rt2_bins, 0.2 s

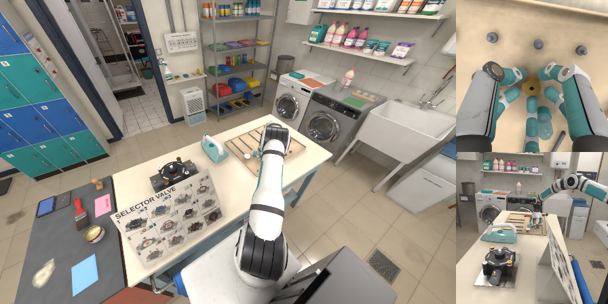R 526 -515 22, -1 1 -100, 72 70 0, 38, tips 0 -27 146, 26 -8 147, 16 22 146, -16 22 147, -26 -9 146. Base. Head -33 44. Camera 11 138 856, 59 -39 -70, -55 -83 0

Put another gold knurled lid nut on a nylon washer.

0 128 128 128 128 128 128 204 128 131 128 124 129 128 127 126 129 130 125 128 131 129 128 128 128 128 128 128
